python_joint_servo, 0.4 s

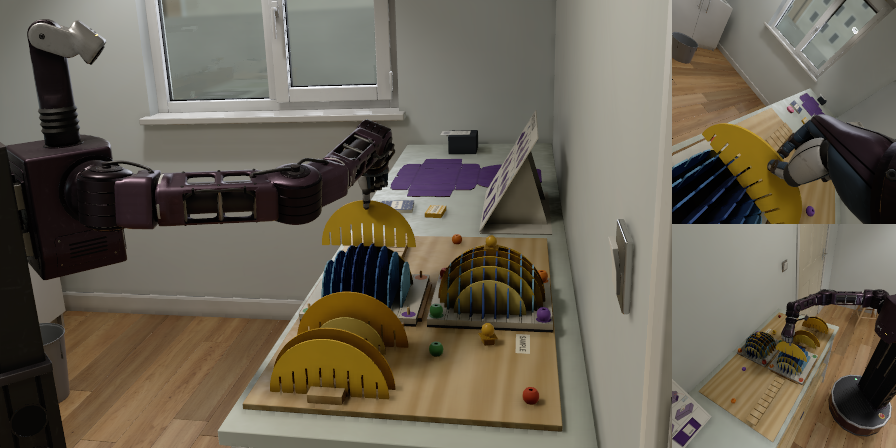R joints 85 33 -73 64 101 -61 -31, 640 -98 224, 9 10 -99, 54 83 14, 0, tips 19 32 104, 16 43 105, 5 33 54, -8 32 49, -18 32 46. Torso joints 692. Base. Camera -277 -1426 683, 51 81 -30, 84 -54 -6
arm.servo_j([1.477, 0.572, -1.276, 1.123, 1.755, -1.056, -0.548])
arm.gripper.move(0.000)
arm.move_thumb(0.019, 0.032, 0.104)
arm.move_index(0.016, 0.043, 0.105)
arm.move_middle(0.005, 0.033, 0.054)
arm.move_ring(-0.008, 0.032, 0.049)
arm.move_little(-0.018, 0.032, 0.046)
torso.move(0.692)
base.move(0.000, 0.000, 0.000)

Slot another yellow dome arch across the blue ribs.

arm.servo_j([1.468, 0.577, -1.319, 1.124, 1.779, -1.013, -0.564])
arm.move_thumb(0.019, 0.041, 0.100)
arm.move_index(0.016, 0.035, 0.101)
